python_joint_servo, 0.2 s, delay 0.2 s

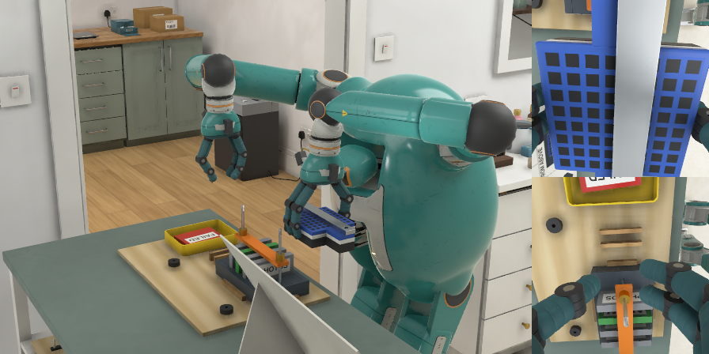R joints 98 56 -61 106 104 -101 -105, 415 -120 219, -2 0 -100, -100 1 2, 30, tips 0 -24 145, 12 23 146, -12 23 146. L joints 105 78 -77 123 107 -86 66, 381 209 201, 6 -1 -100, -100 2 -6, 95, tips 0 58 146, 12 -54 147, -12 -54 147. Torso joints 478. Base. Camera 1219 1401 797, -49 -81 -32, -86 52 0
right.servo_j([1.708, 0.969, -1.060, 1.855, 1.812, -1.770, -1.837])
right.gripper.move(0.030)
right.move_thumb(0.000, -0.024, 0.145)
right.move_index(0.012, 0.023, 0.146)
right.move_middle(-0.012, 0.023, 0.146)
left.servo_j([1.839, 1.363, -1.344, 2.144, 1.861, -1.507, 1.153])
left.gripper.move(0.095)
left.move_thumb(0.000, 0.058, 0.146)
left.move_index(0.012, -0.054, 0.147)
left.move_middle(-0.012, -0.054, 0.147)
torso.move(0.478)
base.move(0.000, 0.000, 0.000)

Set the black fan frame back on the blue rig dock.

right.servo_j([1.726, 1.043, -1.048, 1.859, 1.850, -1.791, -1.888])
right.move_thumb(0.000, -0.025, 0.145)
left.servo_j([1.886, 1.143, -1.358, 2.055, 1.849, -1.500, 1.288])
left.gripper.move(0.081)
left.move_thumb(0.000, 0.045, 0.147)
left.move_index(0.012, -0.045, 0.147)
left.move_middle(-0.012, -0.044, 0.147)
